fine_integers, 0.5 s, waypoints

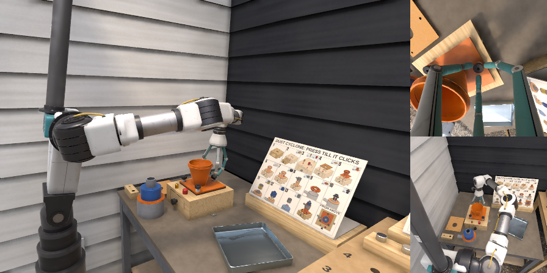R 671 -39 137, -8 0 -100, 49 -87 -4, 31, tips 0 -23 199, 19 11 198, -19 11 198. Base. Camera -25 -963 579, 55 81 -22, 83 -56 4
67063,-3935,13682,-30115,-7997,1224,3111,0,-2257,19853,1866,1090,19828,-1878,1084,19834,0,0,0

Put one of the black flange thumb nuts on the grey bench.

67112,-3984,12816,-30111,-8000,1223,3961,0,-2623,20001,2314,1316,19988,-2258,1286,19994,7,-1,3
